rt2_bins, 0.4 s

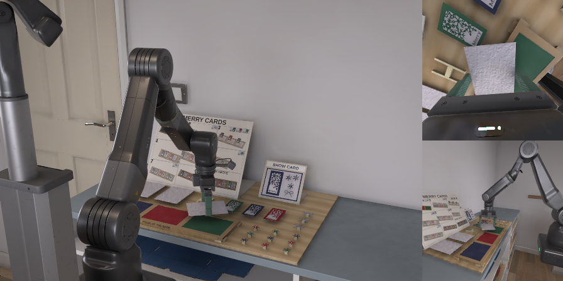R 555 -7 57, 0 0 -100, -82 -57 0, 101. Base. Camera -761 -711 756, 85 44 -30, 46 -89 -2

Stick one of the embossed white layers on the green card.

0 103 113 124 128 128 72 23 128 128 128
